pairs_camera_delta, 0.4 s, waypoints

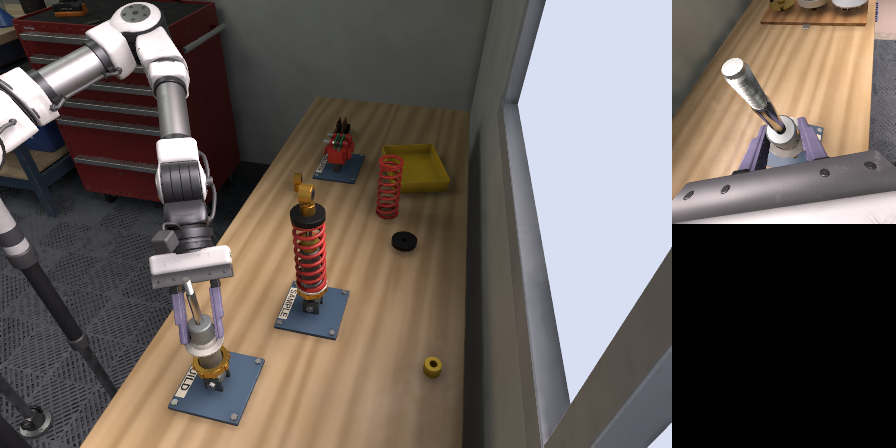R -197 159 650, 16 98 -8, -97 14 -17, 38. Base. Camera 678, 0 -77 -63

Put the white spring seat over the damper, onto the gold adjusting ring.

position x=-1 y=+30 z=+25 rotation rx=+0.1 ry=-0.1 rz=+0.0 grip=-10 | base forward=+0 left=+0 turn_left=+0.0
